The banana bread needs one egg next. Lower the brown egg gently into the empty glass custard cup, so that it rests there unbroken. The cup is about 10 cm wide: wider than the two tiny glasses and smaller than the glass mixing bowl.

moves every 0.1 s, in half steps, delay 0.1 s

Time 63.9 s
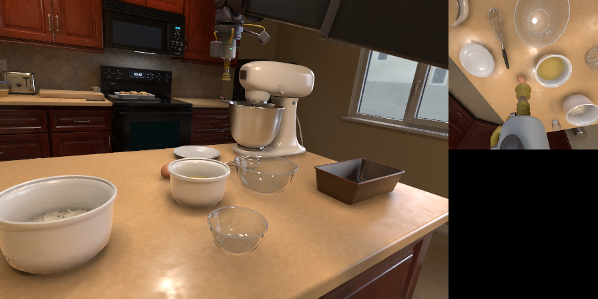C515 R503502425503600507538506408040e515460402

hold
R491506496504496498500
R475516491506488494500
R462524488510480490500
R459530488515476485500
R462530484517474484500
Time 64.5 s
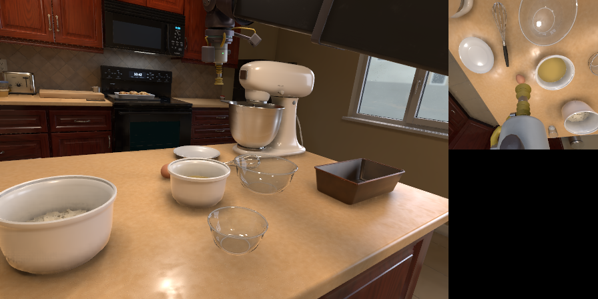C515 R496507423508598515550509414040e507465396

R465528485517474484500
R468526487517472484500
R469526489517472484500
R471526488518472486500
R474526489516472487500
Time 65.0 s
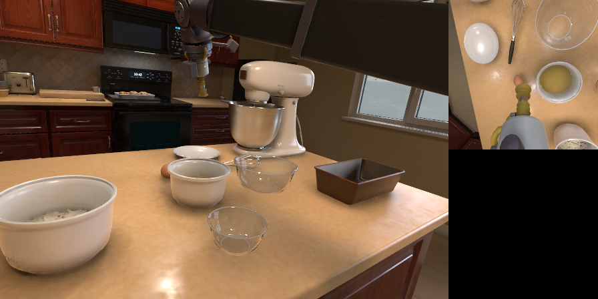C515 R488514419516593533571513431040e496474385

R474528489515472485500
R475528491517474484500
R474528489517474484500
R474528489517472484500
R474530489517472484500
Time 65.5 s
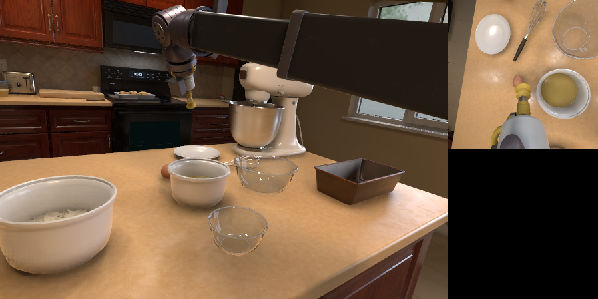C515 R481522417518584550587510453040e490484375

R472530490518472486500
R472534490518472486500
R471540488515472485500
R467548488515474485500
R463558490514478488500
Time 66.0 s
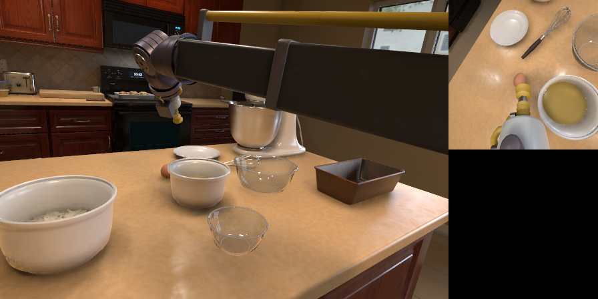C515 R473532414514574566597503477040e485498365

R462568493510486493500
R466576495
R477568503500498500500
R488552507
R497532506
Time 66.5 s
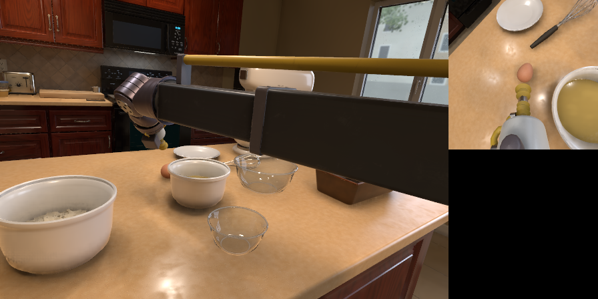C515 R465549413512570570599500484040e479515364

hold
hold
hold
hold
R502514508
R504530516500500500460
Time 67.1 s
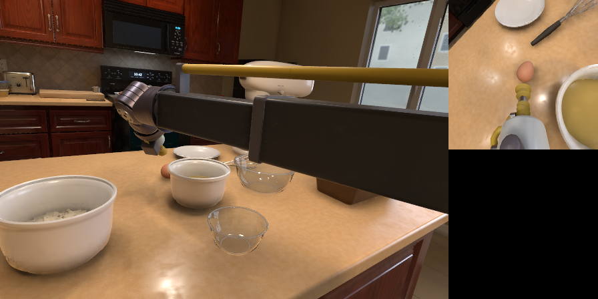C515 R465551414512570570599500484040e479517364

R505546522
R504552525
R504546525
R504534520
R503522514
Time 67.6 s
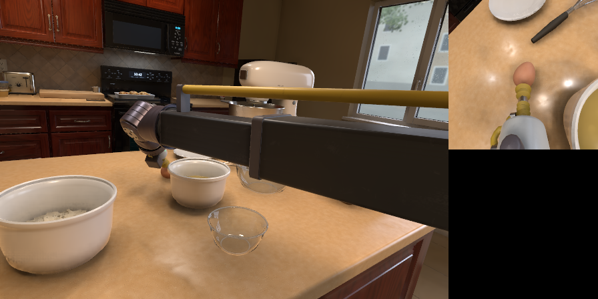C515 R466562420512570570599500484000e480527370

R501512511
R501506506
hold
hold
R501488502
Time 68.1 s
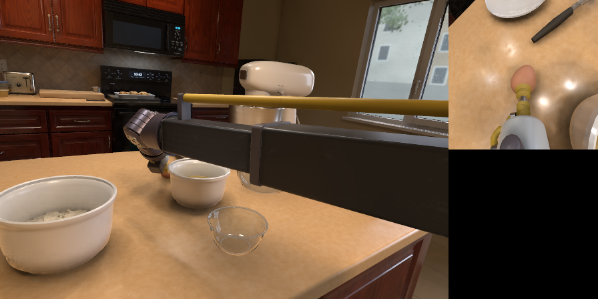C515 R467565422512570570599500484000e480529371

R500476500
R502462499
R501452497
R501452497
R501458497
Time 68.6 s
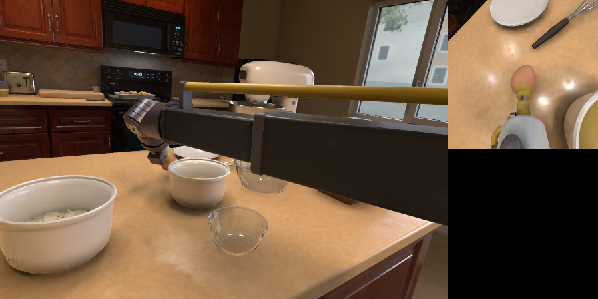C515 R467556422511570570599500484000e480520371

R502476499
R502492499
hold
hold
R506480490500498500500
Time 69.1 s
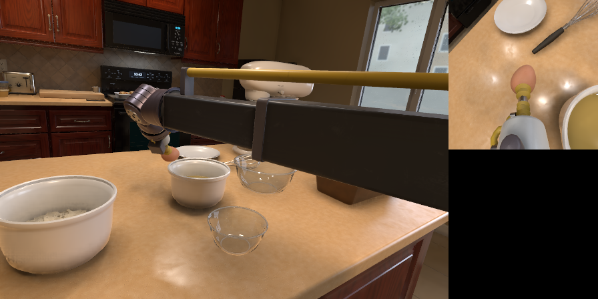C515 R467552421512570570599500484000e480517371

R513460477500494500500
R526442459500490500500
R534436445497484499500
R543440432497480499500
R547448423497478499500
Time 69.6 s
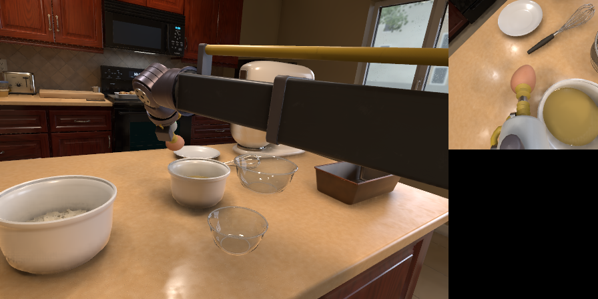C515 R474538410504571570600500495000e491505360

R553464416496476500500
R554476415496476500500
R556490414496474500500
R557500411495474498500
R557508411496474497500
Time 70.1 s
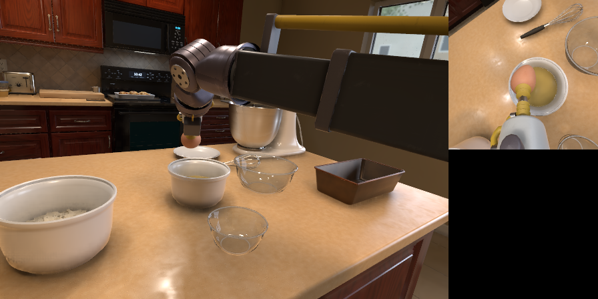C515 R489533387489574566598499518000e513499339

R555516412497474499500
R555522412496476500500
R556526414496478500500
R553530417497480499500
R552534418497482499500
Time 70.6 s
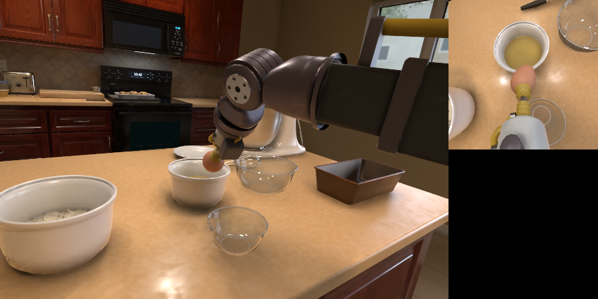C515 R503539364476576561592499538000e534504319

R547534423497488499500
R543532432
R532526449
R522520465
R511510483
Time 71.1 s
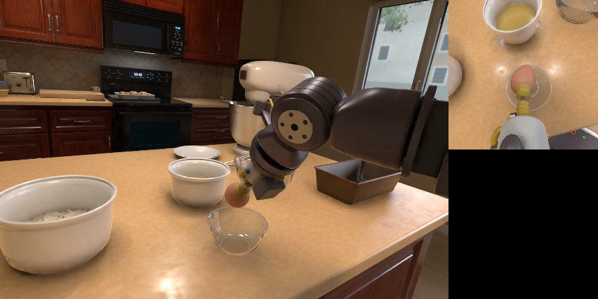C515 R513546348473576558590499543000e546510305

hold
hold
R499500503500498500500
hold
hold
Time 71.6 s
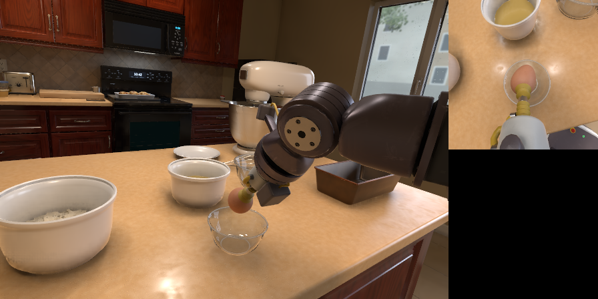C515 R514547348472576558590500544000e547510304

R499514498
R497532499
R498548501
R498554501
R500546500
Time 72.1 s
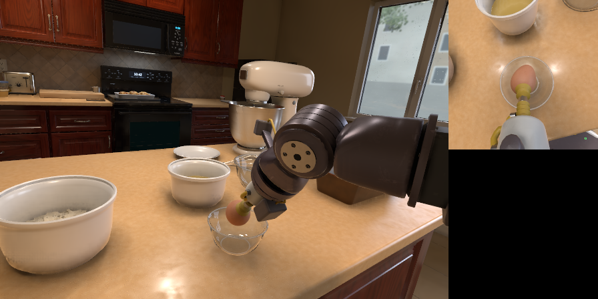C515 R513556348472576558590500544000e546518305

R500536500
R500526500
R500518500
R500512500
R500508500
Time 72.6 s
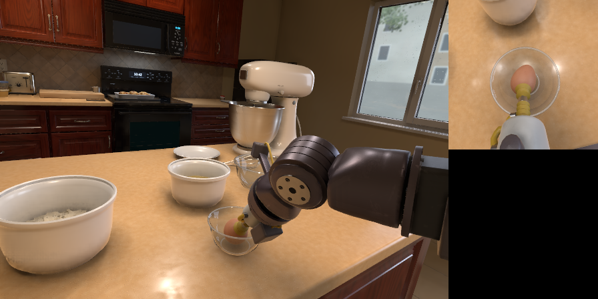C515 R513563348472576558590500544000e546523305

R500504500
hold
hold
R500500500500500500530
hold
hold
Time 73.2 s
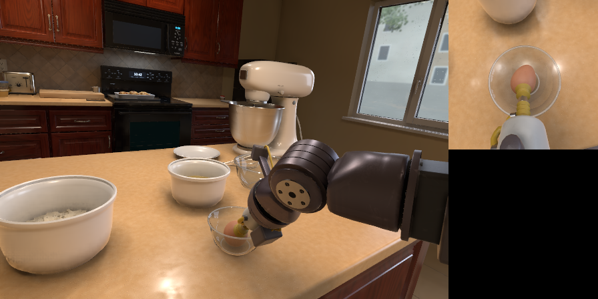C515 R513563348472576558590500544040e546524305

hold
hold
hold
R502496499
R504490495
R506476490
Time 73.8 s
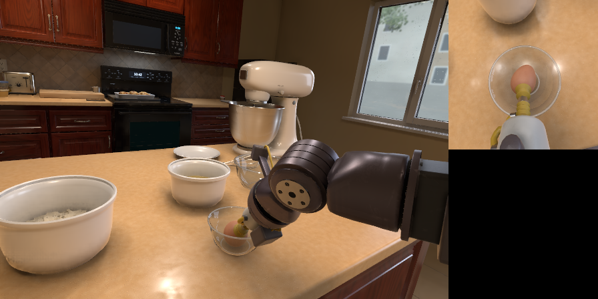C515 R513562348472576558590500544040e547523304

R508462485
R509446482
R509430479
R509422482
R506426486
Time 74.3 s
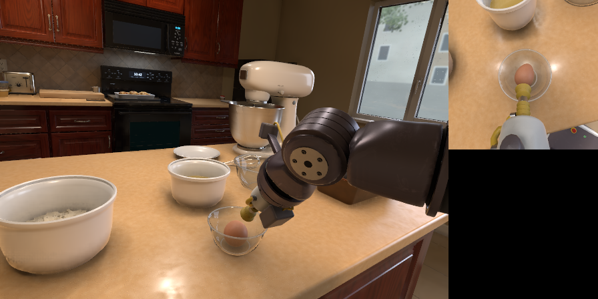C515 R515549343472576558590500544040e549510300

R504436491
R503450494
R503470496
R502488499
R500498500
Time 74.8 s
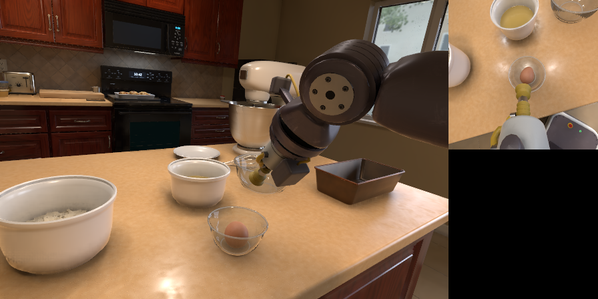C515 R516536341472576558590500544040e550502299

hold
hold
hold
hold
hold
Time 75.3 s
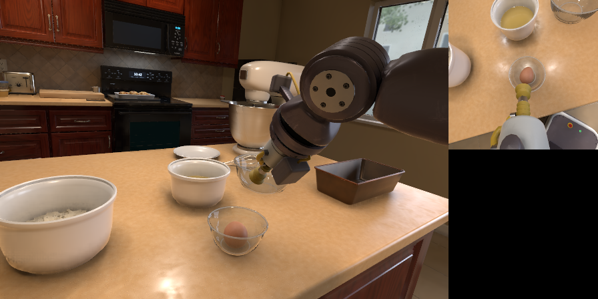C515 R516536342472576558590500544040e550502299

hold
hold
hold
hold
hold
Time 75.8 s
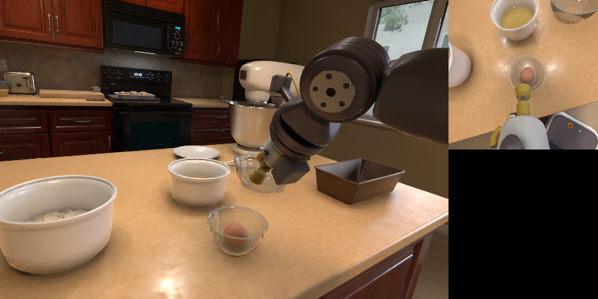C515 R516536342472576558590500544040e550502299

done
